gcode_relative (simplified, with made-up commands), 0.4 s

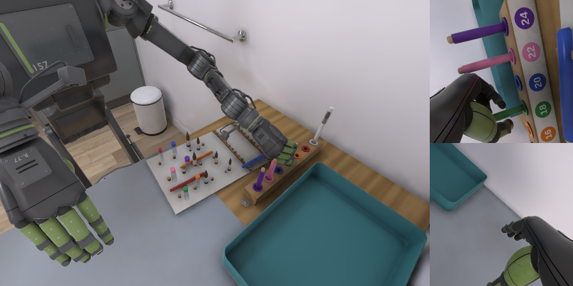R 524 -130 245, 0 0 -100, 100 0 0, 96, tips 15 -12 123, 21 106 124, 4 106 125, -13 107 122, -28 104 102. L 640 363 85, 56 67 -49, -77 64 0, 10, tips 15 -29 124, 16 -64 125, 7 -44 66, -10 -42 58, -22 -41 53. Base. Camera 769 -98 570, -48 49 -73, 70 71 2

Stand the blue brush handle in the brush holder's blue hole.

T2 G91 G1 X-8.6 Y-6.7 Z38.9 A-1.8 B0.5 C0.0 S11.8
T2 M100 (middle) -0.9 0.4 5.8
T2 M100 (ring) 0.1 0.3 5.0
T2 M100 (little) 0.8 2.4 4.4
